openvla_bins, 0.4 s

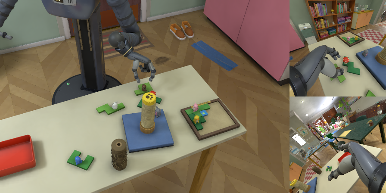R -561 -200 1113, 81 58 -9, -48 56 -67, 96, tips 15 -12 123, 21 106 124, 4 106 125, -13 107 122, -28 104 102. L -1 -81 1362, 12 97 20, -99 14 -6, 40, tips 15 -19 124, 24 -75 125, 6 -74 126, -10 -40 66, -21 -39 60. Base. Camera 1022, 4 -69 -73

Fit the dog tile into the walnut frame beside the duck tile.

128 128 128 128 128 128 255 128 128 128 128 128 128 128 128 128 128 128 128 128 128 128 124 126 129 129 129 129 107 128 128 128 128 128 128 128 128 128 128 128 128 128 128 128 128 128 128
